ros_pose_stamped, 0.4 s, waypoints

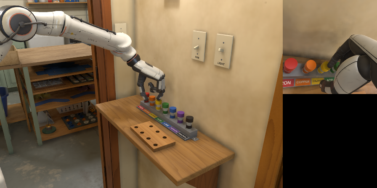R 843 -9 101, 2 -1 -100, 80 -59 3, 23, tips 21 35 176, 22 96 177, 9 62 106, -14 57 94, -30 55 85. Camera 161 -786 528, 58 73 -37, 78 -62 -1
pose: {position: {x: 0.8432, y: -0.0090, z: 0.1011}, orientation: {x: 0.893, y: 0.450, z: 0.007, w: 0.012}}
gripper: {position: 0.0231}
thumb: {thumb_x: 0.0214, thumb_y: 0.0345, thumb_z: 0.1764}
index: {index_x: 0.0216, index_y: 0.0956, index_z: 0.1766}
middle: {middle_x: 0.0093, middle_y: 0.0621, middle_z: 0.1057}
ring: {ring_x: -0.0137, ring_y: 0.0573, ring_z: 0.0941}
little: {little_x: -0.0301, little_y: 0.0554, little_z: 0.0847}

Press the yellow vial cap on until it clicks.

pose: {position: {x: 0.8388, y: -0.0075, z: 0.0918}, orientation: {x: 0.893, y: 0.450, z: -0.004, w: 0.001}}
gripper: {position: 0.0258}
thumb: {thumb_x: 0.0216, thumb_y: 0.0349, thumb_z: 0.1763}
index: {index_x: 0.0213, index_y: 0.1024, index_z: 0.1792}
middle: {middle_x: 0.0092, middle_y: 0.0622, middle_z: 0.1058}
ring: {ring_x: -0.0137, ring_y: 0.0574, ring_z: 0.0932}
little: {little_x: -0.0298, little_y: 0.0555, little_z: 0.0843}
